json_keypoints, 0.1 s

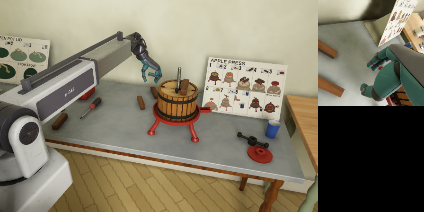R 834 -70 180, -13 7 -99, 52 -85 -12, 41, tips 15 19 122, 24 75 123, 6 76 123, -9 32 78, -18 32 70. Base. Camera -268 -532 771, 79 29 -53, 37 -93 3
{"arm": {"points": [849.6, -77.8, 299.0, 818.1, -44.0, 184.1, 849.8, -96.0, 176.5], "thumb": [14.6, 19.4, 121.8], "index": [23.5, 75.4, 123.1], "middle": [6.1, 76.0, 123.2], "ring": [-8.8, 31.5, 78.4], "little": [-18.2, 32.3, 70.0]}, "base": [0.0, 0.0, 0.000]}

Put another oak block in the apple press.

{"arm": {"points": [865.7, -41.8, 260.2, 830.5, -9.4, 145.9, 863.5, -60.5, 137.7], "thumb": [14.7, 18.9, 121.7], "index": [23.5, 75.5, 123.0], "middle": [6.1, 75.3, 123.2], "ring": [-9.1, 30.7, 77.5], "little": [-18.0, 32.4, 70.2]}}
